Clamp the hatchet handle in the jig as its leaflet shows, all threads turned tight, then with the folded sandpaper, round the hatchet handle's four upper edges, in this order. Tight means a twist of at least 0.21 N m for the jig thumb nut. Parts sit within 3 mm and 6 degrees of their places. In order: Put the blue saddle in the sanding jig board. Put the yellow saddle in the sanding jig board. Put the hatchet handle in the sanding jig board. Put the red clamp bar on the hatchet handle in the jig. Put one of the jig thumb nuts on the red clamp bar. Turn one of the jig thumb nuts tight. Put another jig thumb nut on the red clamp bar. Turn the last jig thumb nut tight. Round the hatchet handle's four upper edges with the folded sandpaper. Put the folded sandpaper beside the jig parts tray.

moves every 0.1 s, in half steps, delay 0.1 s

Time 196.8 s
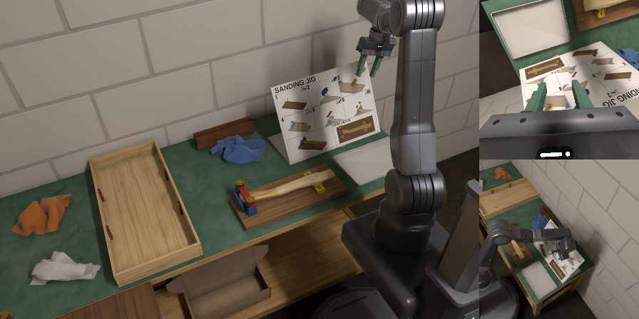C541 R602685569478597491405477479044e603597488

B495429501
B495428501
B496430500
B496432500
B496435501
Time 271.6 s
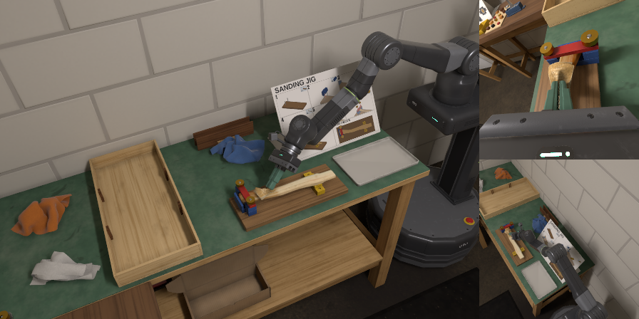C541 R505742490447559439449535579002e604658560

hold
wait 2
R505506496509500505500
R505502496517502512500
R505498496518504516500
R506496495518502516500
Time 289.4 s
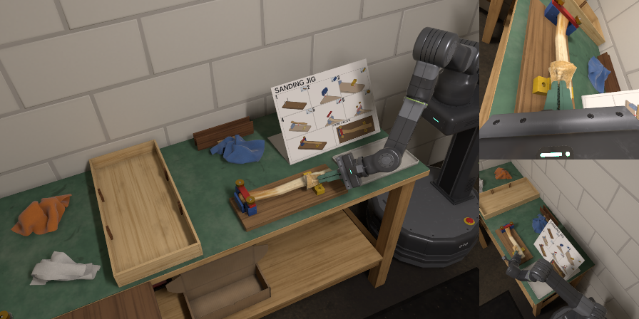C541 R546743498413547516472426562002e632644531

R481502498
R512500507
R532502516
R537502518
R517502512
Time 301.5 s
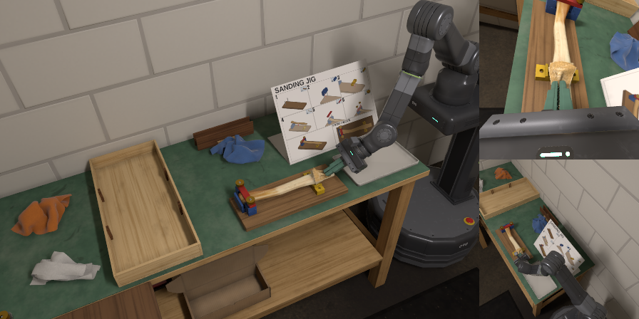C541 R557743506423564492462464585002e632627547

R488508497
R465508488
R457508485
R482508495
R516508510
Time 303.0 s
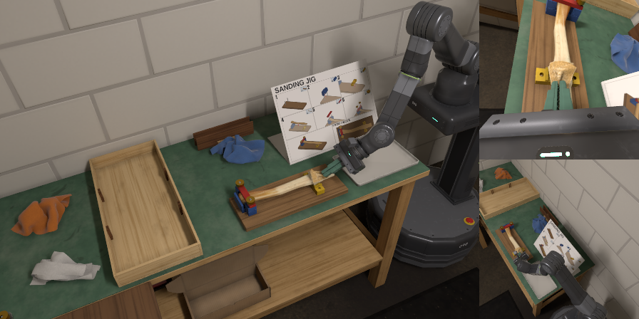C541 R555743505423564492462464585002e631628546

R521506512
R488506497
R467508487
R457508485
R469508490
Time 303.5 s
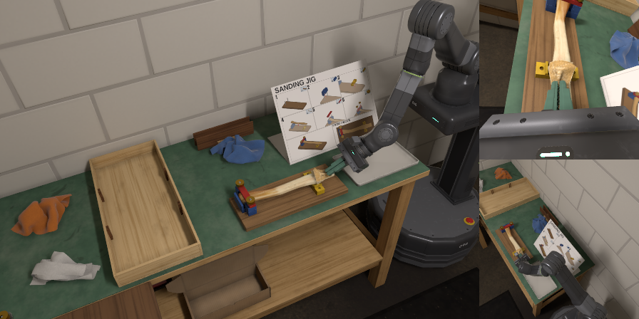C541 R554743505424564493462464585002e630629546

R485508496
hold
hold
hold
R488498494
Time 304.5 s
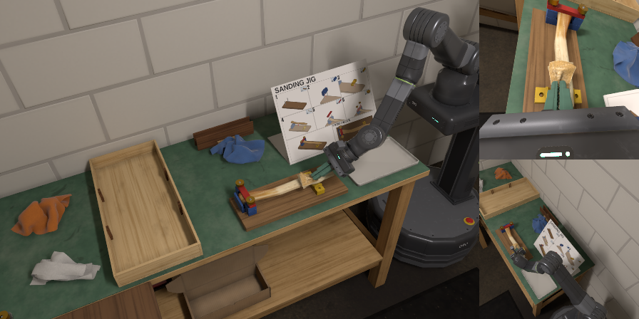C541 R542742499424564493462464585002e628634544

R492506502
hold
hold
hold
R510506506
R525506510
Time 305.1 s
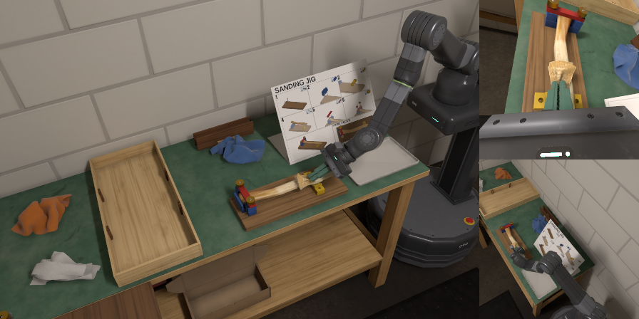C541 R541742499423563493462464585002e627635544

R536506516
R542506518
hold
R496506502
R472506493
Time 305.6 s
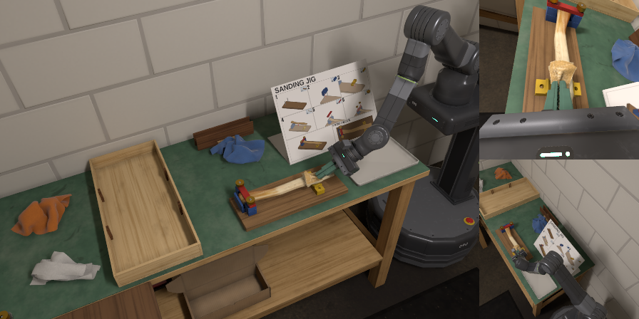C541 R547742501423563493462464585002e629632545

R463506491
hold
R511506504
R532506511
R542506518
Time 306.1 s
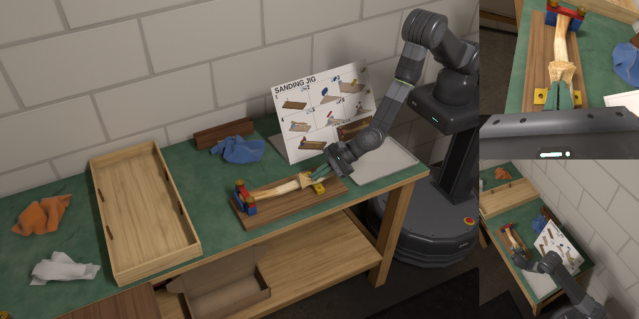C541 R545742500423563493462464585002e628633544

R526506512
R496508500
R472506493
R463506491
R453506489
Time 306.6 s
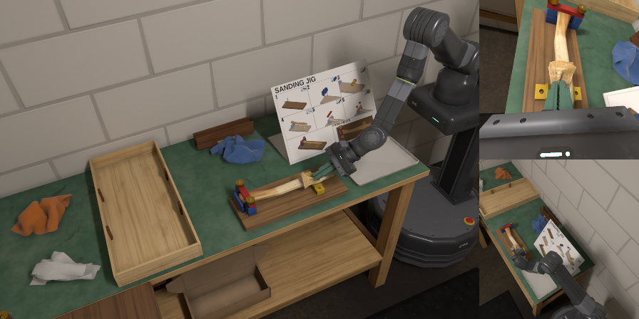C541 R543742500423563493462464585002e628634544

R442506485
R434504482
R432504479
R433504476
R435504475
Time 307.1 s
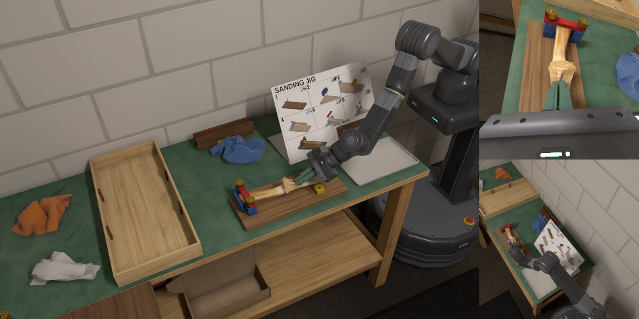C541 R526742494423564493462464585002e623644541

R437504474
R437504474
R439504478
R443504483
R472504493
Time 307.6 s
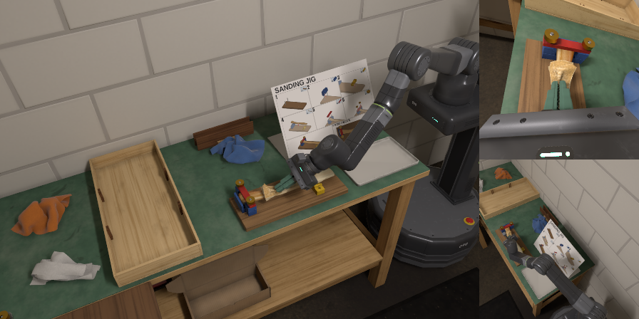C541 R509742487423564493462464585002e618659537

R517504508
R558504525
R589506540
R605506548
R608506546
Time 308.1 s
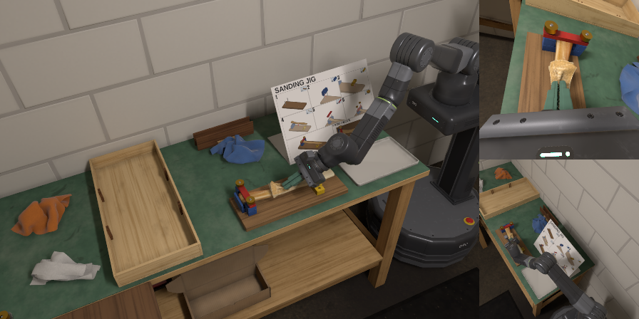C541 R524742493422563493462464585002e622645541

R603508540
R593510533
R581510530
R568512527
R536512516
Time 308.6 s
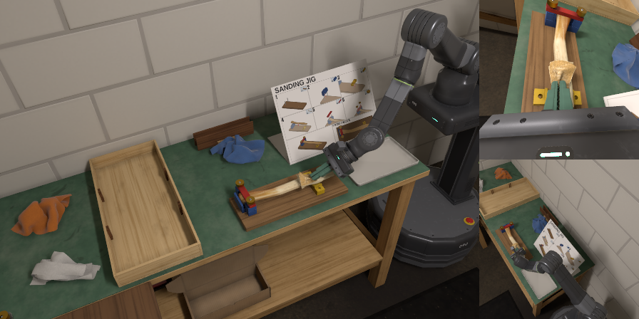C541 R546742501422562492462464585002e628632545

R494510501
R458510491
R434508482
R429508481
R428506479
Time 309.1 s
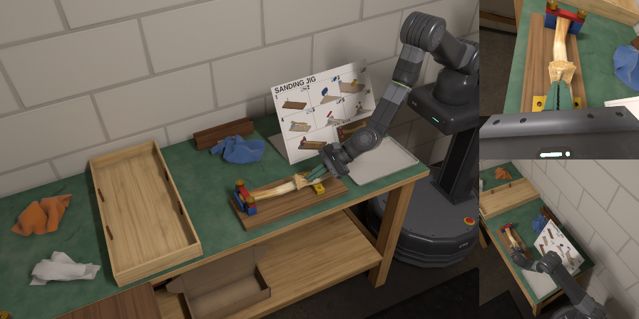C541 R535742497423564493462464585002e625638543

R429504476
R427504472
R429504472
R432504473
R435504475
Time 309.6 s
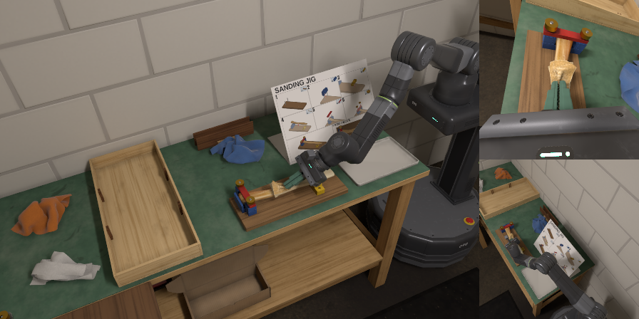C541 R516742490423564493462464585002e620652538

R440504480
hold
R515504508
R558504525
R589506540
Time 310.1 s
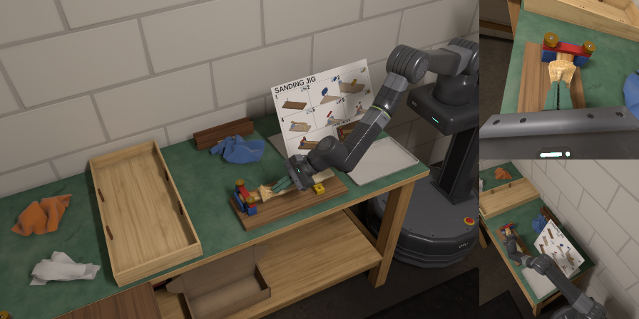C541 R513742489423563493462464585002e619655538

R604506546
R608508546
R604508542
R594510535
R580510529
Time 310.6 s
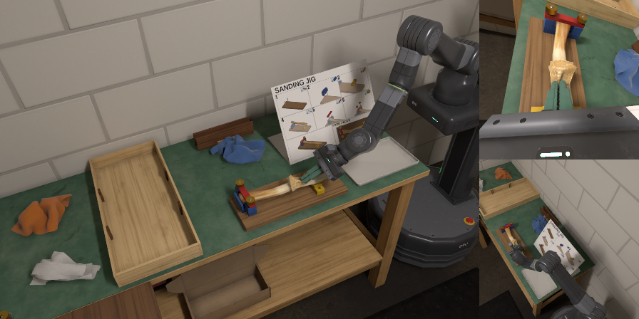C541 R539742499422562492463464585002e626636544

R567512526
hold
R494512501
R458510491
R431508484
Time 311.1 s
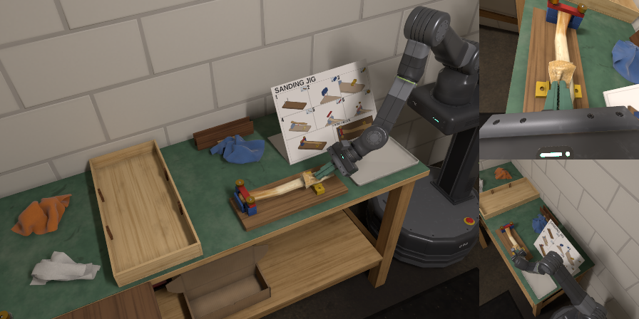C541 R543742500423563493462464585002e628634544

R427506481
R428506479
R443504483
hold
R496504500
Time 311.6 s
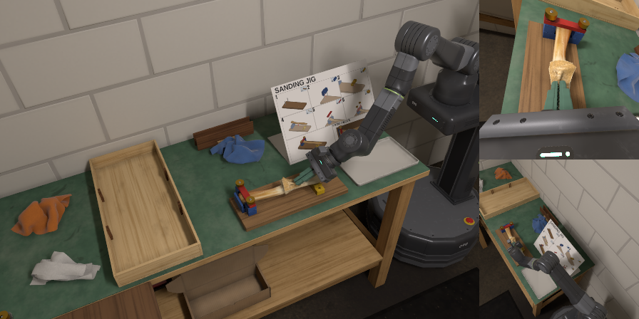C541 R528742495423564493462464585002e623642542

hold
hold
R485504496
R457506485
R438506476
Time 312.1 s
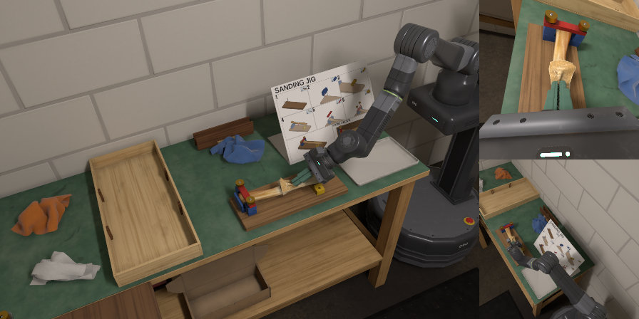C541 R523742493423564493462464585002e622646541

R432506473
R433506474
R438506481
R468504493
R515504508
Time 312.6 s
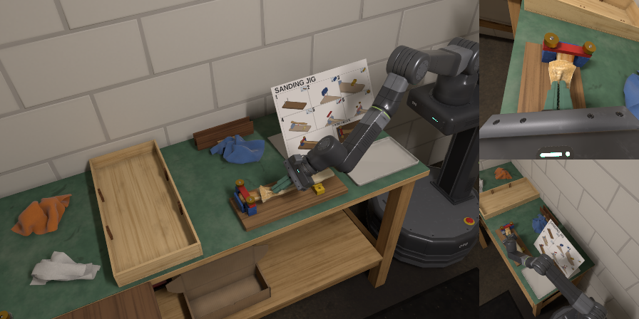C541 R508742487423564493462464585002e618660537

R558504525
R589504540
R604506546
R608506546
R604508542
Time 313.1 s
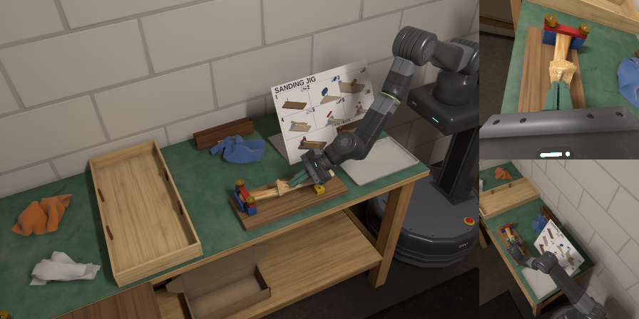C541 R529742495422563493463464585002e623642542

R594510535
R580510529
R567512526
hold
R494510501
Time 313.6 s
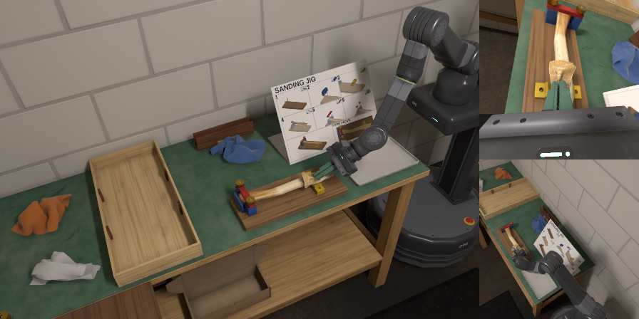C541 R547742501422562492462464585002e628632545

R458510491
R435508484
R429506481
R428506479
R429504476
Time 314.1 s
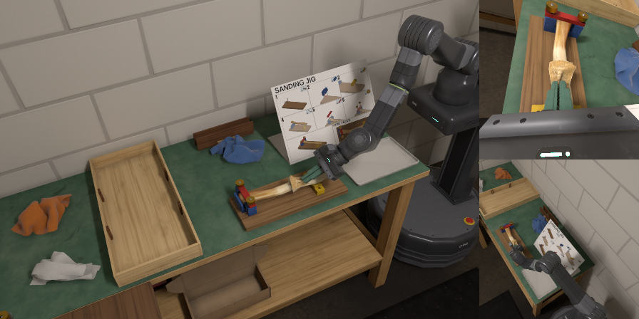C541 R531742496423564493462464585002e624640542

R430504473
R430504473
R432504473
R433504474
R440504480
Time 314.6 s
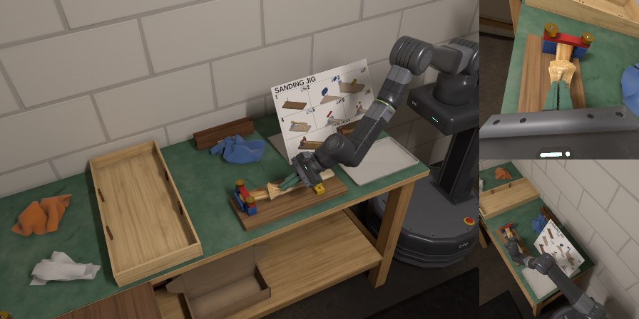C541 R512742488423564493462464585002e619656538

R465504492
R507504506
R535504514
R544506519
hold
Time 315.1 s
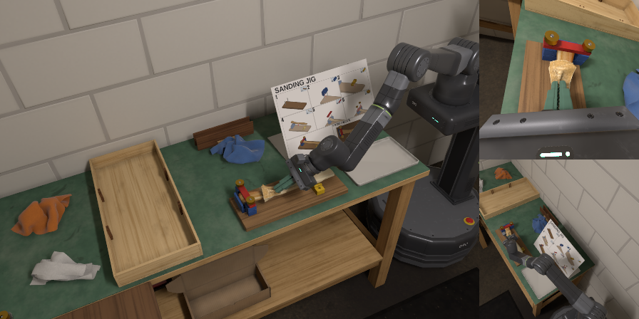C541 R513742488423563493462464585002e619655538

R495508503
R468508493
R457508489
R476508496
R512508507
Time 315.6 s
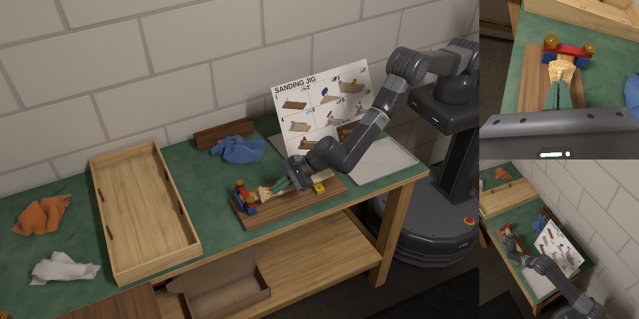C541 R507742486423563492462464585002e618661536

R537506518
R545506521
hold
R495508503
R470508492
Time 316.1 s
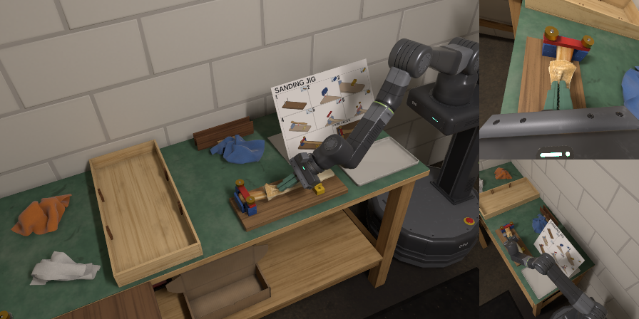C541 R513742488423563492462464585002e619656538

R460508490
R466508494
hold
hold
R501508506
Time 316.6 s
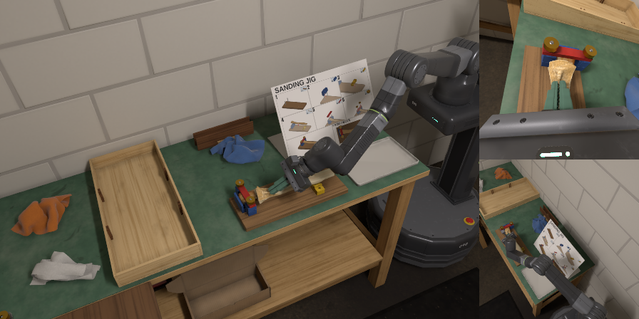C541 R506742486423563492462464585002e618662536

hold
hold
hold
hold
hold
